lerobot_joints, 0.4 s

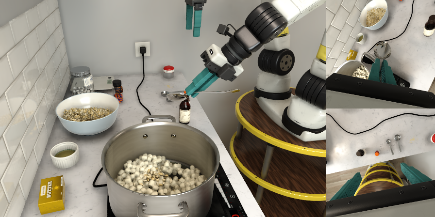R joints -16 7 0 83 -9 92 16, 503 -100 355, 0 0 -100, 0 -100 0, 110. L joints 28 0 7 109 30 41 58, 594 275 268, 59 -25 -77, -80 -24 -54, 8. Camera 787 968 607, -13 -86 -49, -99 15 0
{"right_j1.pos": -16.3, "right_j2.pos": 7.5, "right_j3.pos": 0.0, "right_j4.pos": 83.2, "right_j5.pos": -8.8, "right_j6.pos": 91.9, "right_j7.pos": 16.2, "right_grip.pos": 100, "left_j1.pos": 28.3, "left_j2.pos": 0.5, "left_j3.pos": 7.4, "left_j4.pos": 109.4, "left_j5.pos": 29.6, "left_j6.pos": 41.4, "left_j7.pos": 58.0, "left_grip.pos": 7}

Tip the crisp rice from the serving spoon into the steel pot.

{"right_j1.pos": -16.3, "right_j2.pos": 7.5, "right_j3.pos": 0.0, "right_j4.pos": 83.3, "right_j5.pos": -8.8, "right_j6.pos": 91.8, "right_j7.pos": 16.2, "right_grip.pos": 100, "left_j1.pos": 25.8, "left_j2.pos": 0.2, "left_j3.pos": 9.1, "left_j4.pos": 117.3, "left_j5.pos": 43.2, "left_j6.pos": 41.4, "left_j7.pos": 48.0, "left_grip.pos": 0}
